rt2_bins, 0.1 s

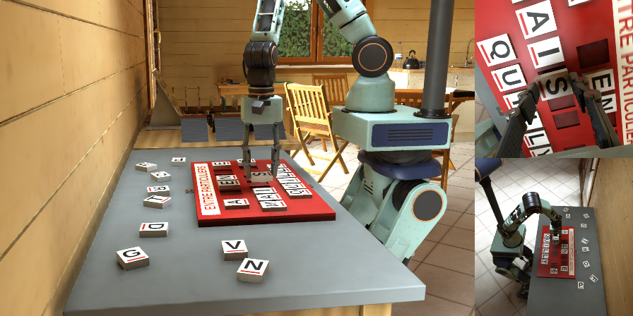R 351 105 59, -1 0 -100, 100 0 -1, 53. Base. Camera 550 1231 359, -12 -97 -23, -99 12 0

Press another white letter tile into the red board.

0 128 128 126 128 128 128 174 128 128 128
